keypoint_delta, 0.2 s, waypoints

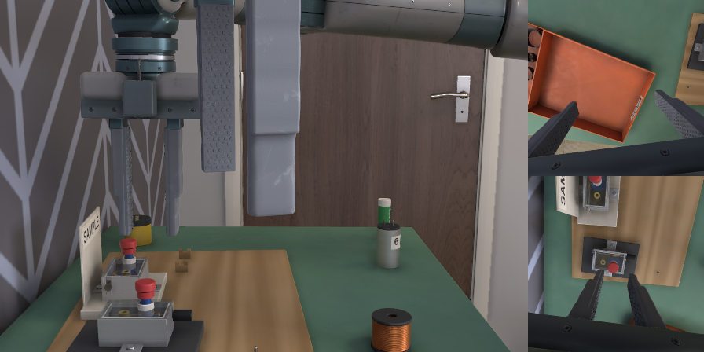R -128 180 684, -1 100 -1, 100 1 -1, 40. L -15 70 397, 0 100 0, -27 0 96, 128. Base. Camera 338, 0 18 98, 100 0 0

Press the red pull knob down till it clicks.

R520485502473500501531499501 L499501500501500500501500500 B500500500
